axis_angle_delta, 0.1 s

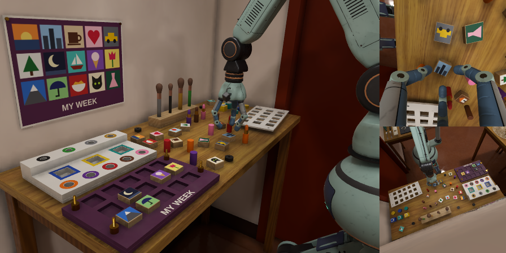R 367 -102 59, 0 0 -100, 90 -44 0, 50, tips 0 -32 147, 28 17 146, -29 16 147. Base. Camera 116 808 370, 38 -86 -33, -91 -42 4

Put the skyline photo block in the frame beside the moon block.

position: 0.0 0.0 -0.1; rotation: -0.41 -0.45 0.79 0.5; gripper: 5.0; thumb: 0.0 0.1 0.0; index: 0.1 0.1 0.0; middle: 0.0 0.0 0.0
